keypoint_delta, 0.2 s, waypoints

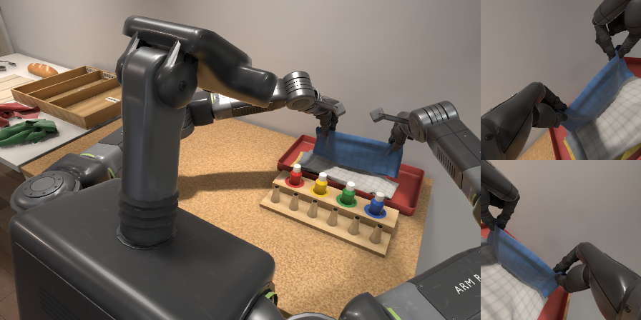R 419 448 749, 6 95 32, 29 -32 90, 0, tips 12 39 123, 24 49 125, 6 54 125, -10 43 56, -22 42 51. L 264 460 837, 20 96 19, -69 28 -67, 0, tips 13 -41 125, 25 -48 125, 2 -49 126, -10 -43 56, -22 -42 51. Base. Camera 1380, 2 56 83, 100 -3 0

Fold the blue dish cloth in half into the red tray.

R506499506504497509503496509t504516494i496489496m500493497r500500500l501499501 L504491507504498504504497504t504476490i495510496m503511494r500500500l501501500 B500500500
